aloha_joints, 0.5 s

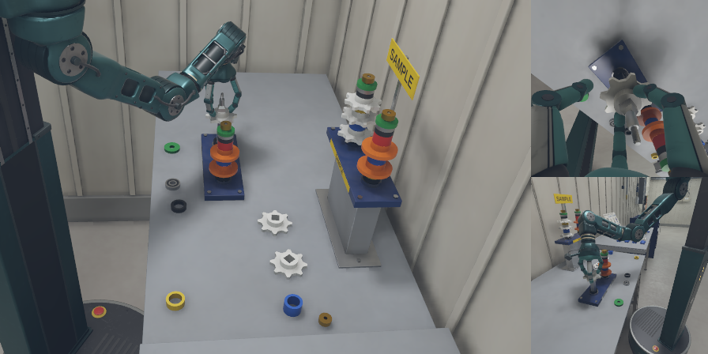R joints -74 45 69 32 -99 121, 184 528 152, 8 -7 -99, 79 -60 10, 61, tips 0 -52 153, 28 16 154, -27 16 154. Torso joints 691. Base. Camera 728 -744 995, -22 75 -62, 93 35 9
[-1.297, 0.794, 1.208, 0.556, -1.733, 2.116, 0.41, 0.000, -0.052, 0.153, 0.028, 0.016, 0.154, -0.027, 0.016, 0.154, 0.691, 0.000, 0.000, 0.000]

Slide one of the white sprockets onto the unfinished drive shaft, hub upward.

[-1.417, 0.891, 0.850, 0.263, -1.596, 2.095, 0.31, 0.000, -0.052, 0.153, 0.015, 0.009, 0.150, -0.015, 0.009, 0.150, 0.691, 0.000, 0.000, 0.000]
